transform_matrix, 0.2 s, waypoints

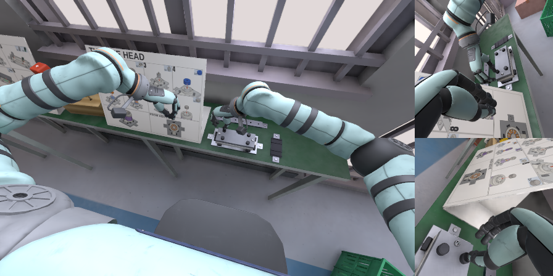R 468 67 839, 0 0 -100, 31 95 0, 21, tips 13 23 105, 20 56 106, 6 56 105. L 401 215 944, 0 0 -100, -50 86 0, 0, tips 13 -35 105, 20 -42 105, 6 -42 106. Base. Head 14 52. Camera 144 20 1324, 47 15 -87, 24 -97 -4
right matrix: -0.951 0.310 -0.002 0.468 0.310 0.951 -0.003 0.067 0.001 -0.004 -1.000 0.839; gripper: 0.021; thumb: 0.013 0.023 0.105; index: 0.020 0.056 0.106; middle: 0.006 0.056 0.105
left matrix: -0.865 -0.502 0.001 0.401 -0.502 0.865 -0.003 0.215 0.001 -0.003 -1.000 0.944; gripper: 0.000; thumb: 0.013 -0.035 0.105; index: 0.020 -0.042 0.105; middle: 0.006 -0.042 0.106
base: 0.000 0.000 0.000
head: 0.245 0.908

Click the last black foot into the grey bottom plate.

right matrix: -0.951 0.310 -0.002 0.468 0.310 0.951 -0.004 0.067 0.000 -0.004 -1.000 0.830
left matrix: -0.865 -0.502 0.000 0.401 -0.502 0.865 -0.003 0.214 0.002 -0.002 -1.000 0.944; thumb: 0.013 -0.040 0.103; index: 0.020 -0.040 0.105; middle: 0.005 -0.040 0.104
